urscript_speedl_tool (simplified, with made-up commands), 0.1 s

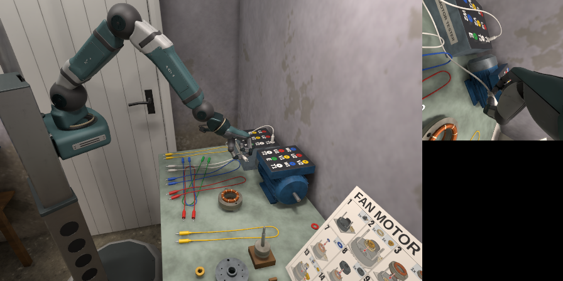R 107 508 762, 23 88 -41, 91 -4 41, 1, tips 18 35 107, 18 57 108, 7 45 62. Base. Camera 657, -2 49 87, 100 3 0

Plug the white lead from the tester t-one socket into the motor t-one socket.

speedl(in_tool([-0.034, 0.016, -0.024, -0.09, 0.32, 0.59]), a=5)
rq_move(255)
set_thumb([0.000, 0.000, 0.000])
set_index([0.000, 0.000, 0.000])
set_middle([0.000, 0.000, 0.000])
set_base([0.000, 0.000, 0.00])
